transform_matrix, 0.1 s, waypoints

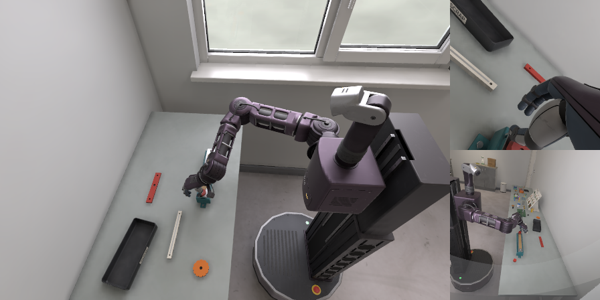R 539 -22 72, 0 0 -100, 100 -4 0, 24, tips 15 24 103, 20 61 105, 6 62 105, -8 34 55, -18 33 50. Base. Camera 340 425 942, 8 -62 -78, -100 -9 -4
matrix: 0.039 0.999 0.001 0.539 0.999 -0.039 -0.002 -0.022 -0.002 0.001 -1.000 0.072; gripper: 0.024; thumb: 0.015 0.024 0.103; index: 0.020 0.061 0.105; middle: 0.006 0.062 0.105; ring: -0.008 0.034 0.055; little: -0.018 0.033 0.050
base: 0.000 0.000 0.000

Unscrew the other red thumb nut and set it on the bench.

matrix: 0.039 0.999 0.004 0.529 0.999 -0.039 -0.001 -0.023 0.000 0.004 -1.000 0.071; gripper: 0.028; thumb: 0.016 0.020 0.104; ring: -0.008 0.034 0.054
base: 0.000 0.000 -0.001
